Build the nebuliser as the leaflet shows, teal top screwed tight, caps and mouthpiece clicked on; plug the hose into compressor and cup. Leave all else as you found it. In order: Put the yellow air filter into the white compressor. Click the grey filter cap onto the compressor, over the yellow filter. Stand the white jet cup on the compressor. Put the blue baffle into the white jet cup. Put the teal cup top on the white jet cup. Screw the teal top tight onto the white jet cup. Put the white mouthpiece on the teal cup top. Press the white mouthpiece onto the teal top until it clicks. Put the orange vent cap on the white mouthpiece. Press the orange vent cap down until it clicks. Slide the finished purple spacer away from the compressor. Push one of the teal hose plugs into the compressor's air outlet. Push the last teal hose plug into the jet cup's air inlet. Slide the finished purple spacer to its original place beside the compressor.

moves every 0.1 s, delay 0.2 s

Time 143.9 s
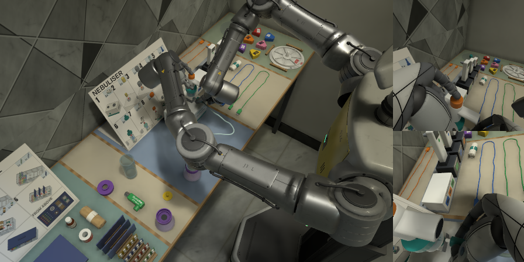C553 R507746474427567513552543574002t517537622i519562624m507549567r489547560e560637488 L499712470562577510512503401038t513486634i519411636m507453580r489456572e506668361

hold
hold
R499500500498499497500 Li495501499
R498499500495498493500
R497499501494497492500 Li494502500
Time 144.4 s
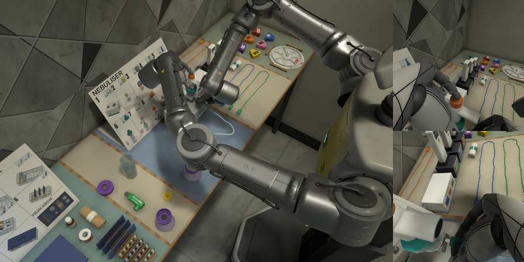C553 R507747474429570511553542573002t517537622i519562624m507549567r489547560e560637488 L499712470562577510512503401038t512487634i518411635m507453580r489456572e505668361

R497499501494497492500t500507497i501493496 Li494502500
R497499501496498495500t500507498i501493497
R497500501t500507498
R496500502t500507498 Li495501500
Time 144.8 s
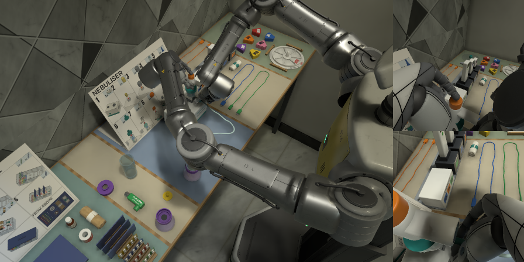C553 R506747474435576504555543572002t517537622i519562623m507549567r489547560e563635490 L499712471562577510512504401038t512487634i516412635m507453580r489456572e505668361

R496499502t500507498
hold
Rt500508497i501492496 L502509497
R498500501t500510497i501491496
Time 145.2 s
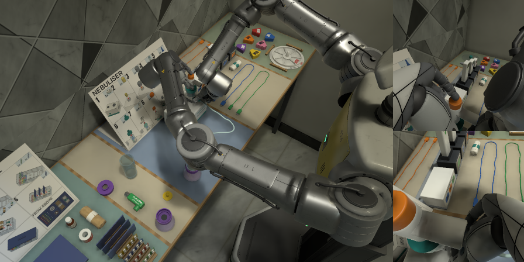C553 R505747475436576504555543572002t517537622i519562624m507549567r489547560e563635490 L499711470562578510512504401038t512487634i516411635m507453580r489456572e505668361

Rt500511496i502489495
Rt500513495i502488494
Rt501514495i503487493
Rt501518493i503483491m500500501 Li496501501
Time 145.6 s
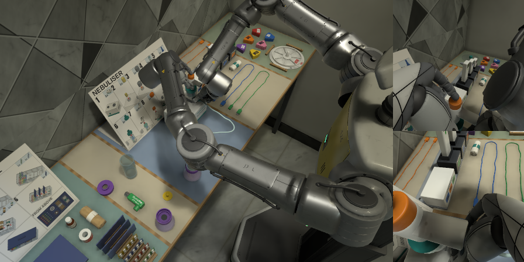C553 R505747475436576503554543572002t518537622i519562623m507549567r489547560e563635490 L499712470562578510512504401038t512487634i516411635m507453580r489456572e505668361

Rt503527487i506475483r500499501 L502510498
R498500501t503531484i504471479 L502511497
R497500501t504531484i503471479
R497500502t504532484r500500499
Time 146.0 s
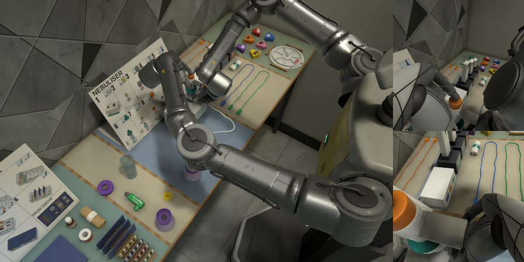C553 R505747475435576503554543572000t518538622i520561623m507549568r489546561e563635490 L499711470562577511512504401038t512487634i516411636m507453580r489456572e505668361

R497500502t503532484m500500499 Li496501499
R496500503t503531484r500501499
R495501504t503531484
R493501504t503531484
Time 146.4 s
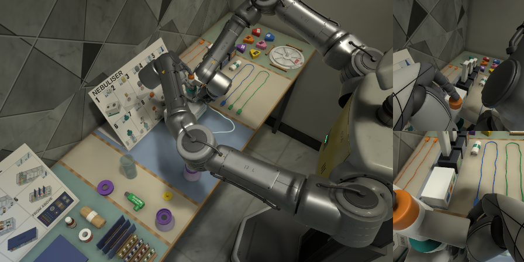C553 R505747475436576503554543572000t518538621i519561622m507549568r489547560e563635490 L499712470562577511512504401038t513487634i516411635m507453580r489456572e505668361

R492500505t503532484
R492500505t503531484 Li497503500
R491500506t504531484 Li497504500
R490501506t504531484
